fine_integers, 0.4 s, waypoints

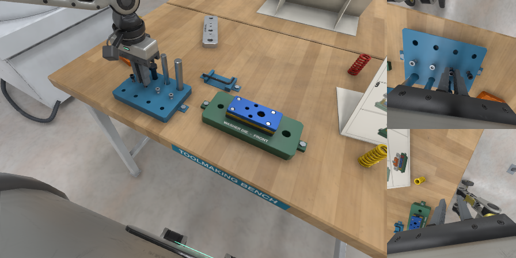R 280 -301 216, 0 0 -100, -91 -42 0, 27. L 460 305 53, 1 0 -100, 18 98 0, 12. Base. Head 20 54. Camera 108 25 405, 55 20 -81, 34 -94 0
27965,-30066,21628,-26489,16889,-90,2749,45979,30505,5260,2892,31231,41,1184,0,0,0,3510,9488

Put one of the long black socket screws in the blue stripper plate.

27952,-30070,21634,-26487,16889,-92,2749,46031,28585,13305,-727,31351,4,0,1,2,3,3507,9488
